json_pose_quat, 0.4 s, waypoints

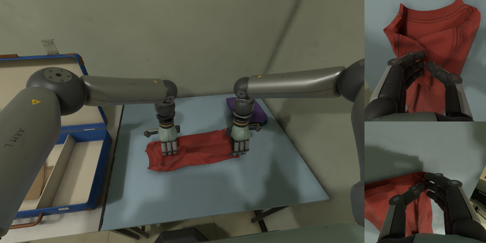R 469 -299 797, -31 -1 -95, -95 -7 31, 2, tips 0 -10 145, 23 9 146, 0 10 147, -23 9 147. L 508 5 799, -23 1 -97, 97 7 -23, 4, tips 0 11 144, 23 -9 146, 0 -10 146, -23 -9 146. Base. Head -7 49. Camera 134 -11 1426, 65 -8 -75, -12 -99 0
{"right": {"position": [0.469, -0.299, 0.797], "rotation": [0.110, 0.721, -0.674, -0.114], "gripper": 0.002, "thumb": [0.000, -0.010, 0.145], "index": [0.023, 0.009, 0.146], "middle": [0.000, 0.010, 0.147], "ring": [-0.023, 0.009, 0.147]}, "left": {"position": [0.508, 0.005, 0.799], "rotation": [0.089, -0.678, -0.725, 0.077], "gripper": 0.004, "thumb": [0.000, 0.011, 0.144], "index": [0.023, -0.009, 0.146], "middle": [0.000, -0.010, 0.146], "ring": [-0.023, -0.009, 0.146]}, "base": [0.000, 0.000, 0.000], "head": [-0.120, 0.851]}

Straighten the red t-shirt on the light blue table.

{"right": {"position": [0.472, -0.299, 0.797], "rotation": [0.102, 0.723, -0.676, -0.103], "gripper": 0.011, "thumb": [0.000, -0.016, 0.144], "index": [0.023, 0.013, 0.146], "middle": [0.000, 0.014, 0.146], "ring": [-0.023, 0.014, 0.146]}, "left": {"position": [0.512, 0.005, 0.800], "rotation": [0.084, -0.679, -0.726, 0.072], "gripper": 0.013, "thumb": [0.000, 0.017, 0.145], "index": [0.023, -0.015, 0.147], "middle": [0.000, -0.014, 0.147], "ring": [-0.023, -0.014, 0.147]}, "head": [-0.119, 0.849]}
